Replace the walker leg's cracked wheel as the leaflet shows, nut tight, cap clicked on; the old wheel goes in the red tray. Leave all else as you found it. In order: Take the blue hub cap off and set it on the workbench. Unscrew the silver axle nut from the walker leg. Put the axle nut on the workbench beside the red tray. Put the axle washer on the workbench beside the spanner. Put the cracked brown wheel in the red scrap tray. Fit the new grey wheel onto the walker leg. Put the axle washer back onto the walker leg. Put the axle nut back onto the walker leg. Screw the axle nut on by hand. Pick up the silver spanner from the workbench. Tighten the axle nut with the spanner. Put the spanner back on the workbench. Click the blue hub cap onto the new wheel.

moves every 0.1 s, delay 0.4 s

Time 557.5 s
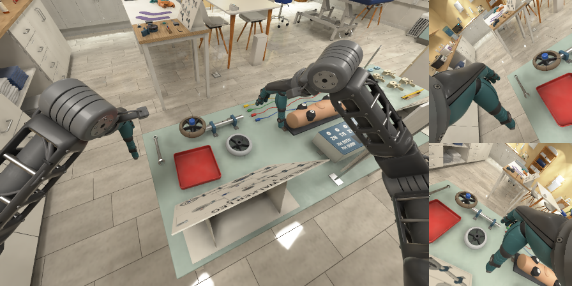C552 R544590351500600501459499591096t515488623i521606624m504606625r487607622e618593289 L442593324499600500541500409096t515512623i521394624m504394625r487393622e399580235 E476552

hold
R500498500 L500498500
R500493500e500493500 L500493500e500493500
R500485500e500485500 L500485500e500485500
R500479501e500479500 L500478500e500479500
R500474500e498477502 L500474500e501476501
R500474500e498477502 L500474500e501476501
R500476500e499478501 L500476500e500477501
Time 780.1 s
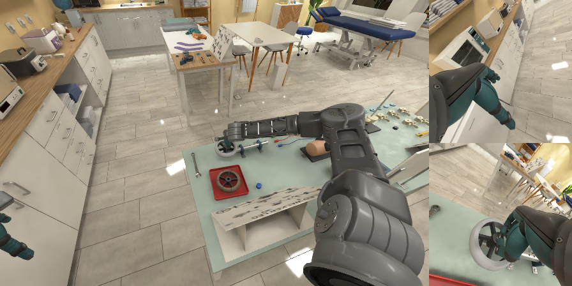C547 R513667406500600500494500600002t516534606i518559607m506545563r490543556e589577345 L396593276499600500586500449096t515512623i521394624m504394625r487393622e412580179 E440547

R499500500
hold
hold
hold
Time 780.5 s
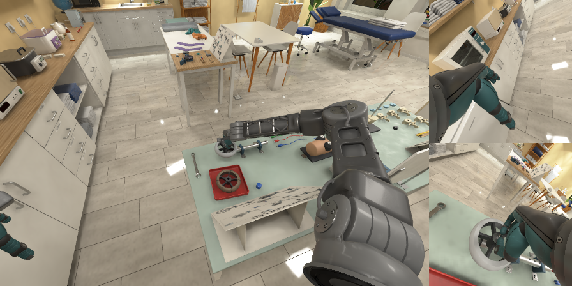C547 R513666407500600500482500598003t517534606i518558607m506545563r490543556e590575345 L396593276499600500586500449096t515512623i521394624m504394625r487393622e412580179 E440547

Rt501505498i501496498
Rt500501500i500499500
Rt500498500i500502500
Rt500496501i499504500
Rt500493501i499508500m500500502r500499502
Rt500493501i499507500m500499506r500499505
Rt500496499m500498507r500499505
Rm500499507r500499505
R500499500t501501499m500500505r500499505
R500497500t500501500i500500501r500499504
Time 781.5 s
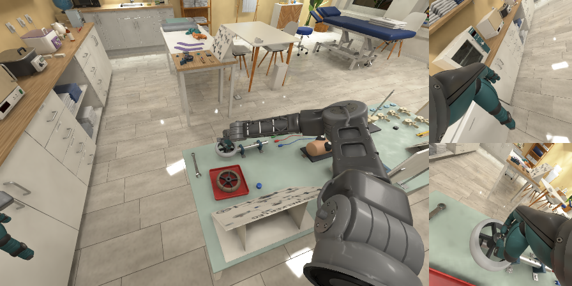C547 R513666407499600500482500598011t517528607i518564607m506545564r490543557e590575345 L396593276499600500586500449096t515512623i521394624m504394625r487393622e412580179 E440547

R500493500r500499503
R500485500m500500501
R497480498500503500500
R490480494500513500500
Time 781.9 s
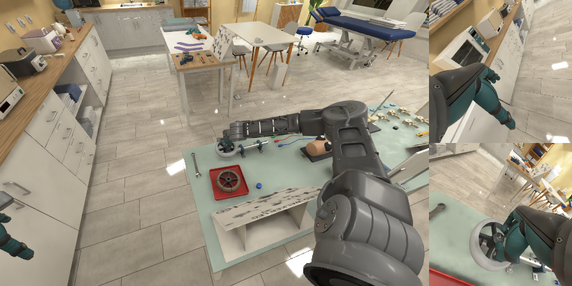C547 R513666407500600500482500598014t517526606i517567607m506543573r490541564e590575345 L396593276499600500586500449096t515512623i521394624m504394625r487393622e412580179 E440547

R481484489500523499500t500501500i500499500
R472490485500533499500
R468494482500540500500
R465497479500544500500
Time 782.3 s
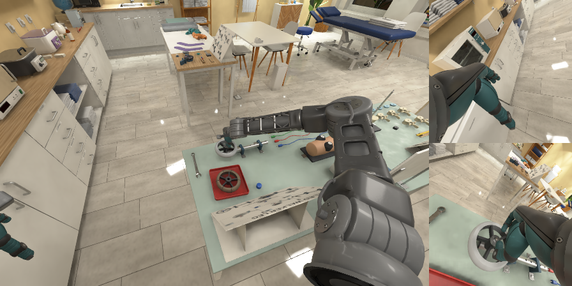C547 R513660406500600500486500599014t517526607i517567608m506543574r490540566e590573345 L396593276499600500586500449096t515512623i521394624m504394625r487393622e412580179 E440547

R464499479501543499500
R469503482501535499500
R477505486500527499500
R482506489500523499500e460511496
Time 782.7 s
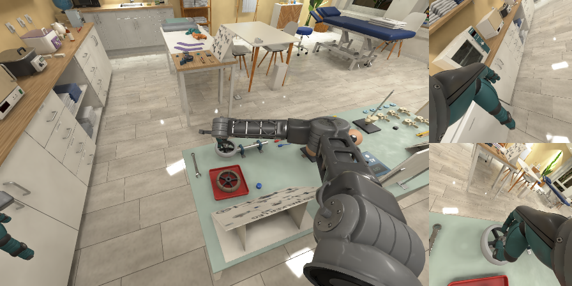C547 R501656400499600500535501594012t517527607i517567608m506543574r490540566e576600345 L396593276499600500586500449096t515512623i521394624m504394625r487393622e412580179 E440547

R480509488500524499500e463492504
R475519486500529499500e456481507
R474525486500533499500e450484501
R482518490500523500500e465493497
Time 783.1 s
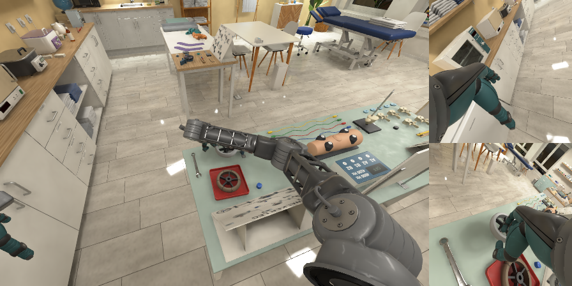C547 R490657393499600500574501567012t517527607i517567608m506543574r490540566e555611342 L396593276499600500586500449096t515512623i521394624m504394625r487393622e413580179 E440547

R493507495
hold
hold
R489508504501501498500
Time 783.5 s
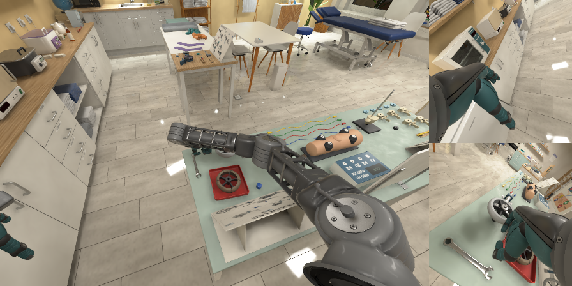C547 R480665387500600500595500531012t517527607i517567608m506543574r490540566e537606343 L396593276499600500586500449096t515512623i521394624m504394625r487393622e412580179 E440547

R480517507502501495500
R478523506502501495500
R486526504
R494529503501500498500
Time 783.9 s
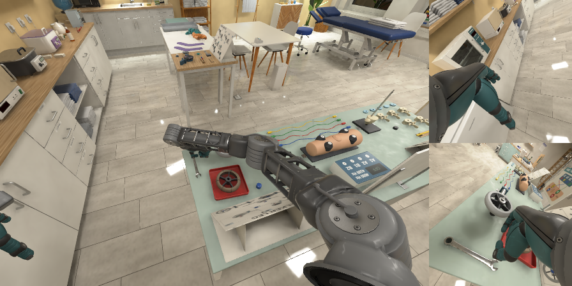C547 R479666387500600500596500528012t517527607i517567608m506543574r490540566e534606342 L396593276499600500586500449096t515512623i521394624m504394625r487393622e412580179 E440547

R498531501
R499527500
R500523500
R500517501
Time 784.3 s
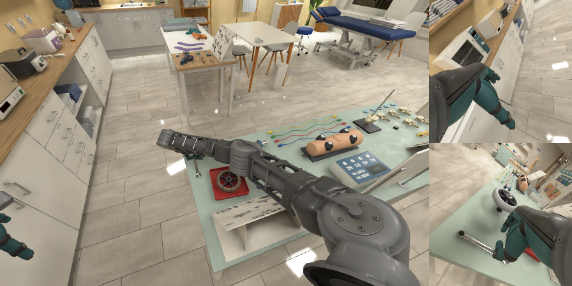C547 R473676389506600501596494526012t517527607i517567608m506543574r490540566e518607335 L396593276499600500586500449096t515512623i521394624m504394625r487393622e413580179 E440547

R499513500
R500508500
R500503500
hold
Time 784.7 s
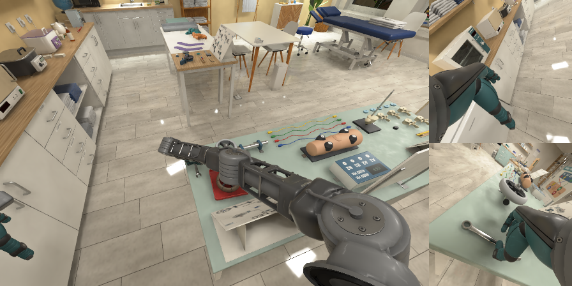C547 R472687390507600502596493526012t517527607i517567608m506543574r490540566e510609329 L396593276499600500586500449096t515512623i521394624m504394625r487393622e412580179 E440547

hold
hold
R500501500
R500503501
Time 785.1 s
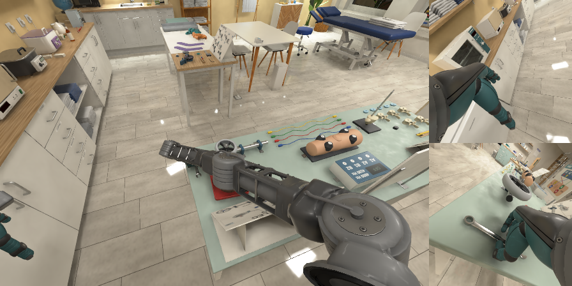C547 R472689390507600502596493526012t517527607i517567608m506543574r490540566e508609327 L396593276499600500586500449096t515512623i521394624m504394625r487393622e412580179 E440547

R499503501
R499502500
hold
R501502500t501504500i501495500
hold
